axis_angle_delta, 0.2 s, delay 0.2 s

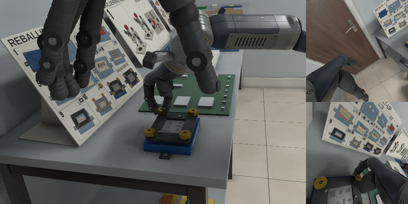R 487 -147 49, 0 0 -100, 84 -54 0, 11, tips 11 34 123, 22 54 122, 7 65 127, -10 43 56, -22 42 51. L 363 291 302, 0 0 -100, -100 0 0, 96, tips 15 12 123, 21 -106 124, 4 -106 125, -13 -107 122, -28 -104 102. Base. Camera 272 521 390, 30 -86 -41, -95 -29 -9

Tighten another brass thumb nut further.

right position: -0.1 -0.5 0.0; rotation: -0.08 0.05 -1.00 6.0; gripper: 0.0; thumb: 1.0 3.7 -1.9; index: -0.1 -0.3 -0.1; middle: -0.3 -3.1 -1.8; ring: 0.0 0.0 0.0; little: 0.0 0.0 0.0
left position: 0.0 0.0 0.0; rotation: 0.98 -0.21 -0.01 0.1
base: 0.0 0.0 0.0
